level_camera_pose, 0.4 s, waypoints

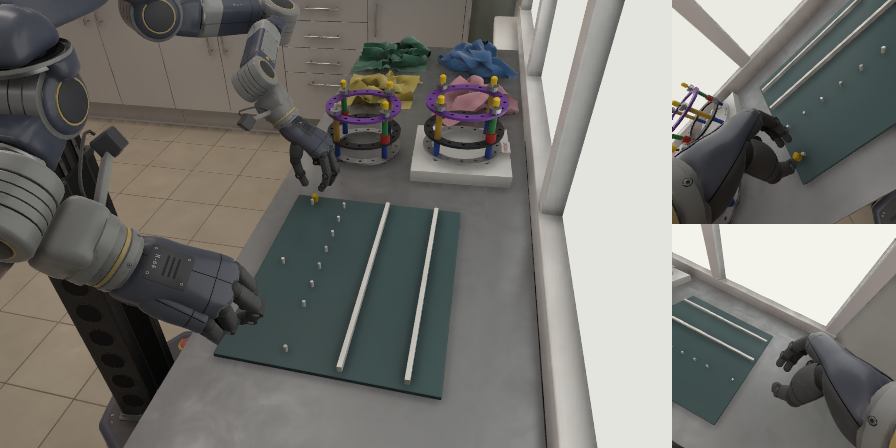R -141 409 382, 6 94 34, 99 0 -17, 24, tips 15 27 125, 24 66 125, 7 67 125, -10 40 66, -22 39 60. L -72 583 891, 0 100 0, -94 0 34, 25, tips 15 -27 124, 24 -66 125, 7 -67 126, -10 -40 66, -21 -39 59. Base. Camera 641, -3 62 79, 100 4 0
R465602345506594534599500483024t500500500i500500500m500500500r500500500l500500500 L482646473500600500406500534025t500500500i500500500m500500500r500500500l500500500 B500500500

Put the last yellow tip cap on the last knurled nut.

Ri500501500m500501500 L482654473500600500406500534025i500499500r500500499
